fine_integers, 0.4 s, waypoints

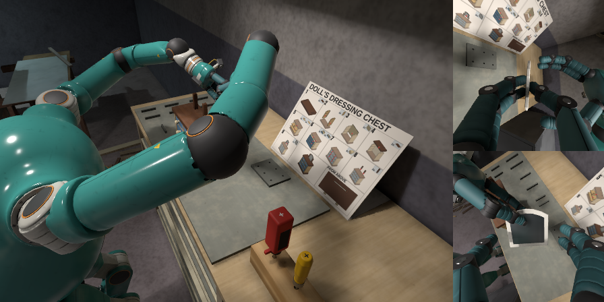R 564 -24 313, 10 56 -82, 90 -41 -17, 102, tips 0 -60 145, 12 59 147, -12 58 147. L 565 22 300, 42 -77 -48, -9 -56 82, 0, tips 0 7 145, 12 -9 146, -12 -9 146. Base. Camera 199 -667 689, 36 71 -60, 89 -45 0
56438,-2422,31290,-22526,-13667,-5437,10154,0,-6005,14534,1151,5883,14679,-1152,5835,14674,56547,2177,29957,21065,1539,5178,0,0,726,14484,1152,-948,14597,-1152,-929,14621,0,0,0

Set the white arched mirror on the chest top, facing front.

56415,-2409,31234,-22530,-13681,-5408,10251,0,-6115,14519,1151,5890,14670,-1152,5873,14668,55307,8754,31837,21579,-3037,6156,0,0,-849,13692,1152,153,14090,-1151,430,14030,4,10,1
